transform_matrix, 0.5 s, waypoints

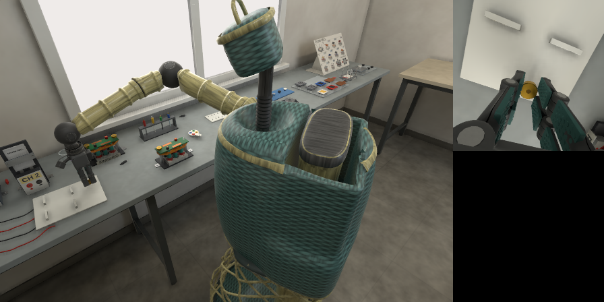R 772 148 910, 0 0 -100, 90 -43 1, 22. Base. Camera -150 647 1637, 37 -73 -58, -90 -43 -3
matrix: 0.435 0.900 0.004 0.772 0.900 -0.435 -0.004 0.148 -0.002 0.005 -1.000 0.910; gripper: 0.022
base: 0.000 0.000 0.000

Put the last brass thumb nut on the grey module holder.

matrix: -0.150 0.989 -0.001 0.732 0.989 0.150 -0.005 0.078 -0.005 -0.002 -1.000 0.992; gripper: 0.000
